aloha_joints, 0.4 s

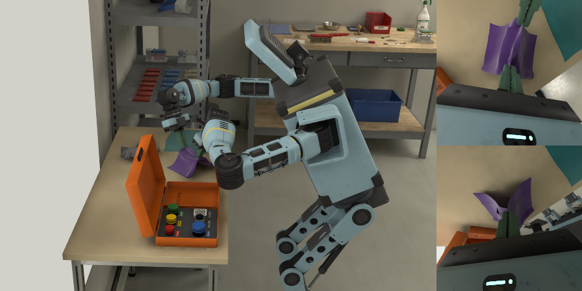R joints 113 19 -82 66 -69 93 -87, 554 -61 83, -33 32 -89, -71 -71 1, 2. L joints 102 28 -74 117 -117 83 40, 484 20 83, 33 -32 -89, -71 -71 -1, 2. Torso joints 393. Base. Camera 379 2057 1052, 1 -91 -41, -100 -3 3
[1.777, 0.488, -1.283, 2.044, -2.043, 1.455, 0.693, 0.02, 1.976, 0.327, -1.440, 1.149, -1.202, 1.619, -1.511, 0.02, 0.393, 0.000, 0.000, 0.000]

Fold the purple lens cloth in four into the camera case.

[1.784, 0.487, -1.278, 2.044, -2.033, 1.461, 0.693, 0.00, 1.978, 0.325, -1.428, 1.147, -1.204, 1.631, -1.506, 0.02, 0.393, 0.000, 0.000, 0.000]
